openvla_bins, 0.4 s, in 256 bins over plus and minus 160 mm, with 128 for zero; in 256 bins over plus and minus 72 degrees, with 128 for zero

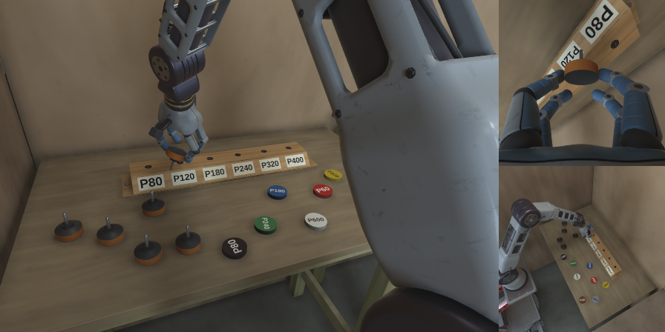R -167 -46 772, -14 58 80, -87 -45 17, 46, tips 18 -31 147, 18 31 147, -18 24 146, -18 -24 146. Camera 465, 6 -86 -50

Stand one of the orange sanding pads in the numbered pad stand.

80 116 136 151 122 98 60 128 132 127 128 122 126 128 122 126 128 135 126
